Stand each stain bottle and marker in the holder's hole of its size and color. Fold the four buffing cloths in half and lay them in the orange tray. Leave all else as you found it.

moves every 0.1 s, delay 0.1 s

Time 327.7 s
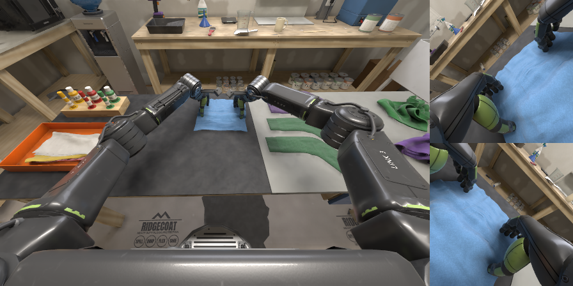C552 R530618399500600503479497598072t514500624i521587625m504587625r488589621l472589609e580561312 L486618401500600503479503402074t515501624i521413626m504412626r487413621l472411609e438573312 E500552

Ri500499500r500498500l500499500 Lt500495500m500502500r500501500l500501500
Rt500508501 Lt500499500m500501500r500504500l500504500
R500501499 Lt500495501i500503500m500503500r500504500l500503500
Lt500495500i500500499m500501500r500498500l500498500
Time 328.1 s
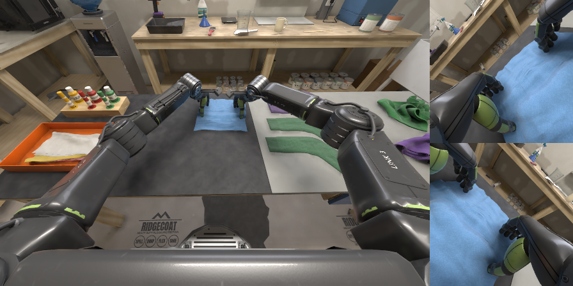C552 R530618399500600503479497598070t514501624i521586625m504585625r488585621l472587609e580561312 L486618401500600503479503402072t515501624i521415626m504413626r487415621l472414609e438573312 E500552

Rt501506500 Lt500495500i500499500
Lt500499500i500501500m500501499r500501500l500501500
Rt501504501i500498500m500499500r500494500l500494500 Lt500493501i500505500m500503499r500507500l500507500
Rt501509501i500496500m500497500 Lt500493500i500499500m500499500r500499500l500499500
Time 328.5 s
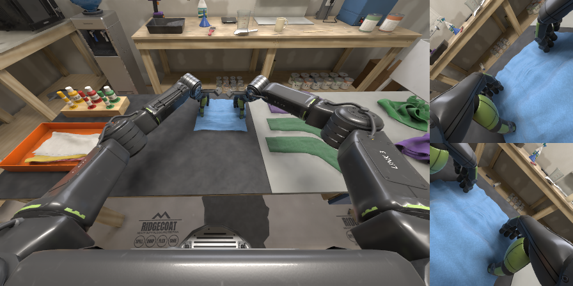C552 R530618398500600503479497598070t514501624i521586625m504585625r488586621l472588609e580561312 L486618401500600503479503402072t515502624i521415625m504415625r487415621l472413609e438573312 E500552

Rt501506501i500499500m500499500 Lt500494500m500499500
Rt501511500i500498500m500499499r500499500 Lt500498500i500501500m500500501r500497500l500497500
Rt501514500i500497500m500499499 Lt500494501i500506500m500503500r500507500l501508500
Lt500492501i500499500m500499500r500499500l500501500
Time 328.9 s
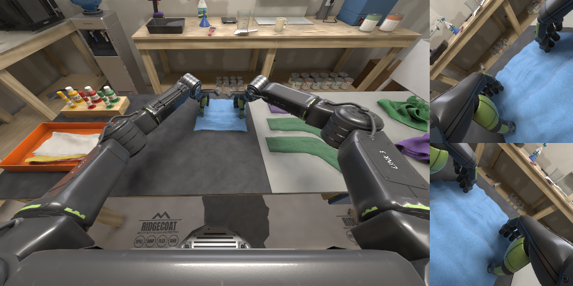C552 R530618399500600503479497598067t514501624i521583625m504584625r488580621l472582609e580561312 L486618401500600503479503402071t515501624i521415625m504415625r487415621l472413609e438573312 E500552

Rt501502500i500499500m500500501r500502500l500503500 Lt500492501l500496500
Rt501503500i500505500m500503501r500506500l501505500 Lt500496500m500498500
Lt500494501i500505500m500503500r500507500l500507500
Rt501504500l500503500 Lt500489501i500509500m500505500
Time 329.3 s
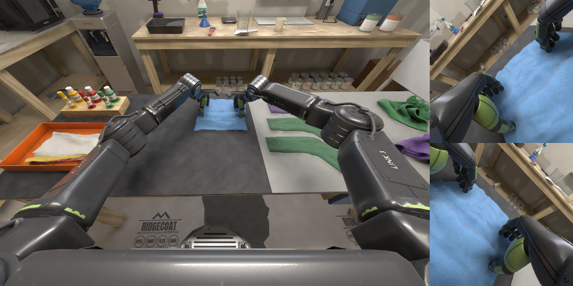C552 R530618399500600503479497598062t515506624i521582625m504584625r488582621l472585609e580561312 L486618401500600503479503402071t515500624i521415625m504414625r487414621l472411609e438573312 E500552

Ri500501500 Lt501487501i500509500
Rt501505500 Lt500497500i500500499m501500500r500497500l500496499
Lt500492500i500492500m500496500r500492500l500494500
Rt501506501 Lt500492500l501495500
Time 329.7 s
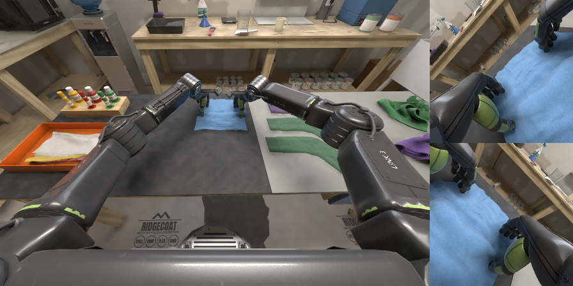C552 R530618399500600503479497598065t515506624i521586625m504586625r488586621l472588609e580561312 L486618401500600503479503402062t515498624i521423625m504419625r487422622l472420610e438573312 E500552

Lt500490500
Lt501489500l500497500
Rt501507500 Lt501489500
Lt501489500
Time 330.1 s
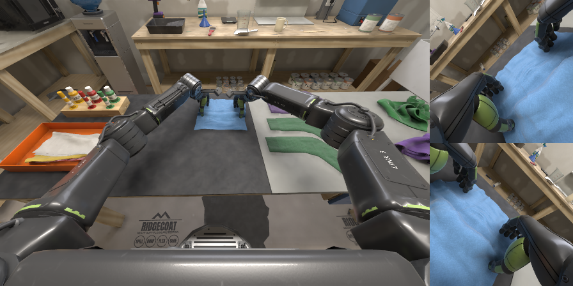C552 R530618399500600503479497598065t515506625i521586625m504586625r488586621l472588609e580561312 L486618401500600503479503402066t515496624i521415626m504415625r487414621l473414610e438573312 E500552

hold
Rt502507500 Lt501490500
Rt502508500
hold
L500501500
R499501500
Rt501508500
hold
